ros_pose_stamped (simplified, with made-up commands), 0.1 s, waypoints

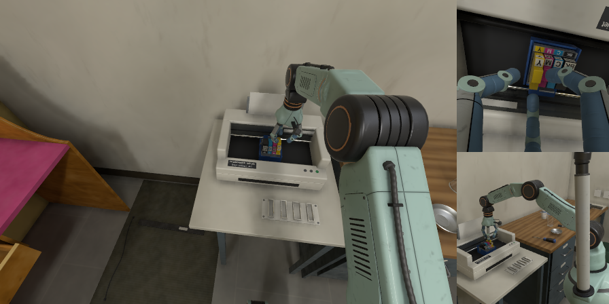R 618 83 162, -3 1 -100, 32 95 1, 38, tips 0 -27 147, 23 14 146, -23 13 146. Base. Camera 49 220 751, 62 8 -78, 13 -99 0
pose: {position: {x: 0.6183, y: 0.0834, z: 0.1624}, orientation: {x: -0.163, y: -0.987, z: -0.005, w: 0.015}}
gripper: {position: 0.0377}
thumb: {thumb_x: 0.0000, thumb_y: -0.0274, thumb_z: 0.1465}
index: {index_x: 0.0234, index_y: 0.0138, index_z: 0.1462}
middle: {middle_x: -0.0225, middle_y: 0.0131, middle_z: 0.1462}
base: {forward: 0.0000, left: 0.0000, turn_left: 0.000}

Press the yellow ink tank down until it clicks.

pose: {position: {x: 0.6178, y: 0.0780, z: 0.1611}, orientation: {x: -0.043, y: -0.999, z: -0.003, w: 0.022}}
gripper: {position: 0.0391}
thumb: {thumb_x: 0.0000, thumb_y: -0.0276, thumb_z: 0.1465}
index: {index_x: 0.0235, index_y: 0.0141, index_z: 0.1461}
middle: {middle_x: -0.0230, middle_y: 0.0133, middle_z: 0.1462}
base: {forward: 0.0001, left: 0.0006, turn_left: 0.000}
